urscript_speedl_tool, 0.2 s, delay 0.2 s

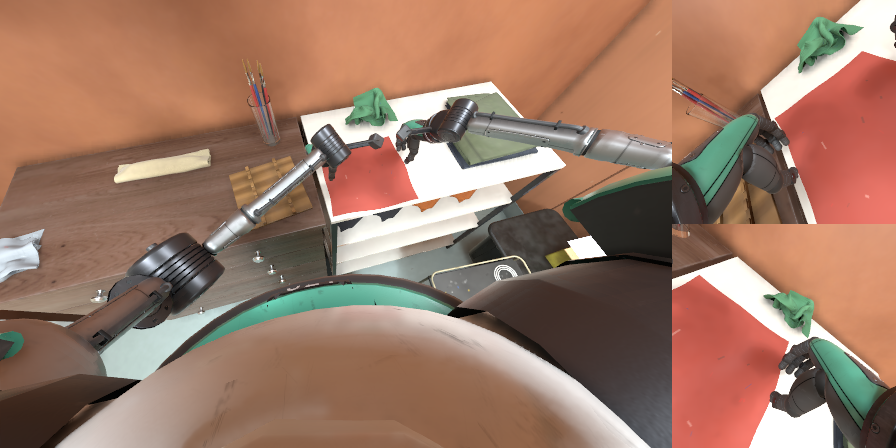R 207 514 477, 0 100 -1, -24 1 97, 36, tips 15 21 124, 21 72 125, 4 72 125, -13 73 121, -28 75 109. L -17 519 419, 0 100 -1, 23 -1 -97, 36, tips 15 -21 124, 21 -72 125, 4 -72 125, -13 -72 122, -28 -75 109. Base. Head -12 63. Camera 723, 1 90 43, 100 -1 0

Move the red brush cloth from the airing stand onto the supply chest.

speedl(in_tool([0.002, 0.007, 0.042, 0.00, 0.00, 0.00]), a=5) # right
rq_move(159) # right
set_thumb([0.000, 0.000, 0.000]) # right
set_index([0.000, 0.000, 0.000]) # right
set_middle([0.000, 0.000, 0.000]) # right
set_ring([0.000, 0.000, 0.000]) # right
set_little([0.000, 0.000, 0.000]) # right
speedl(in_tool([0.008, -0.003, 0.039, 0.00, 0.00, 0.00]), a=5) # left
rq_move(160) # left
set_thumb([0.000, 0.000, 0.000]) # left
set_index([0.000, 0.000, 0.000]) # left
set_middle([0.000, 0.000, 0.000]) # left
set_ring([0.000, 0.000, 0.000]) # left
set_little([0.000, 0.000, 0.000]) # left
set_base([0.000, 0.000, 0.00])
set_head([0.00, 0.00])
